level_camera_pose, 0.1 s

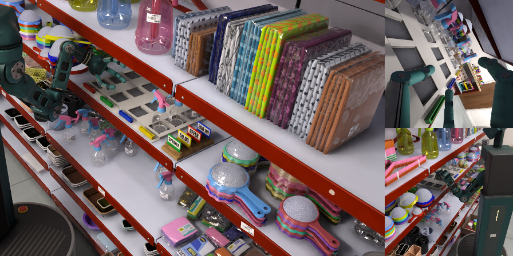R -209 860 1590, 84 25 -49, -34 -47 -81, 86, tips 0 -41 152, 63 37 152, -35 20 152. Base. Camera 1315, 6 56 83, 99 -12 0
R448715648584525451466453419086t500500500i500500500m500500500 B500500500

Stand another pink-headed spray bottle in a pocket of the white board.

R435717641585525454469453417087i501500500
